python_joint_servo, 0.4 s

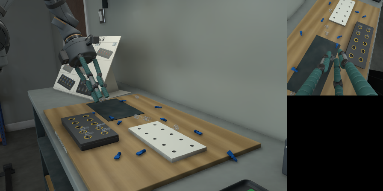R joints 42 -85 34 112 -56 68 -104, 480 -29 81, 16 -55 -82, -44 -78 44, 27. Torso joints 762. Base. Camera 223 -794 278, 47 85 -25, 87 -49 -4
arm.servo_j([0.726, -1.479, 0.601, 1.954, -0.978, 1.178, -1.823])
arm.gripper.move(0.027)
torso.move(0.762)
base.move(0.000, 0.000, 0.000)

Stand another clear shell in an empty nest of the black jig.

arm.servo_j([0.652, -1.538, 0.818, 2.103, -1.221, 1.412, -1.870])
arm.gripper.move(0.025)
